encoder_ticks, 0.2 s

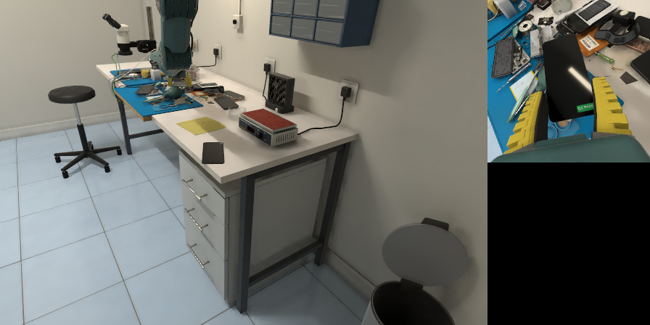R joints -80 -21 30 75 -22 -43 -149, 188 419 850, 36 61 -71, 86 -51 0, 68. Torso joints 393. Base. Camera -377 -902 1218, 51 71 -49, 82 -57 3
1133,1808,2390,2905,1801,1554,355,68,393,0,0,2048

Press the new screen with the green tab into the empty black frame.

1132,1813,2390,2902,1800,1554,357,54,393,0,9,2048
